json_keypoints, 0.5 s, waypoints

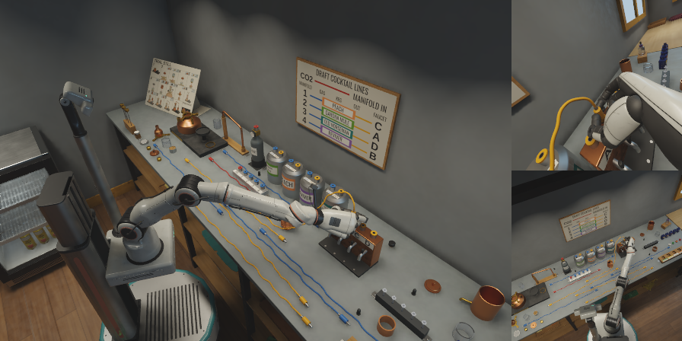R 974 -210 986, 68 52 -52, 64 -77 5, 1, tips 24 50 153, 26 82 155, 9 62 92, -14 58 82, -31 59 74. Base. Camera 412 -1142 2029, 13 78 -61, 98 -21 -6
{"arm": {"points": [892.2, -272.8, 1047.8, 966.9, -201.9, 985.3, 980.2, -217.9, 986.4], "thumb": [24.4, 49.9, 152.7], "index": [25.8, 81.8, 155.4], "middle": [9.2, 62.4, 92.0], "ring": [-14.1, 58.1, 82.1], "little": [-30.6, 58.8, 74.3]}, "base": [0.0, 0.0, 0.000]}

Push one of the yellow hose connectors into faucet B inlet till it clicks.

{"arm": {"points": [890.0, -271.3, 1024.7, 965.1, -200.9, 962.3, 977.8, -216.3, 963.4], "thumb": [29.1, 79.3, 136.6], "index": [32.0, 53.6, 137.2], "middle": [9.2, 64.4, 89.4], "ring": [-14.6, 60.9, 79.2], "little": [-30.6, 59.3, 72.3]}, "base": [0.1, -0.3, 0.000]}
